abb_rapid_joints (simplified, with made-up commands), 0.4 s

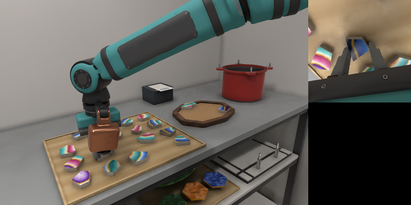R joints -35 3 111 0 66 -131, 547 343 26, 0 0 -100, -23 -97 0, 38. Camera 23 556 359, 74 -58 -33, -63 -78 -4
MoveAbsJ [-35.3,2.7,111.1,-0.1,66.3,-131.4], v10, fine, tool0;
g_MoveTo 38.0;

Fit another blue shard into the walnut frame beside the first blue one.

MoveAbsJ [-34.8,1.6,110.2,-0.1,67.7,-130.4], v40, fine, tool0;
g_MoveTo 28.2;
